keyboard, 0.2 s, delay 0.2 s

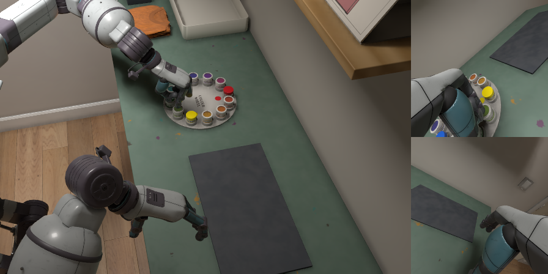R -82 859 495, 0 100 0, 100 0 6, 119, tips 21 -14 152, 30 130 154, 6 130 155. L -90 1024 1072, 2 100 0, -100 2 3, 0, tips 29 -53 100, 26 -59 153, 8 -54 93. Base. Camera 1088, 0 74 67, 100 0 0

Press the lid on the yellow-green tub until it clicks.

-
